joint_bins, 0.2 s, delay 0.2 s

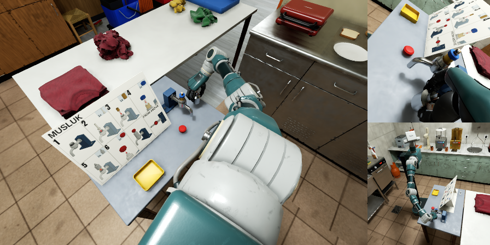R joints 8 53 21 45 79 -95 -110, 347 -587 74, -1 -1 -100, 46 89 -1, 33, tips 16 22 124, 24 71 125, 6 70 125, -10 43 56, -22 41 51. Torso joints 821. Base. Head -57 57. Camera 90 -66 728, 29 -45 -84, -84 -54 0

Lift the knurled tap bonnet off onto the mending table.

117 121 140 138 126 144 153 50 128 128 128 128 128 128 128 128 128 128 128 128 128 128 128 128 128 128 128 128 128
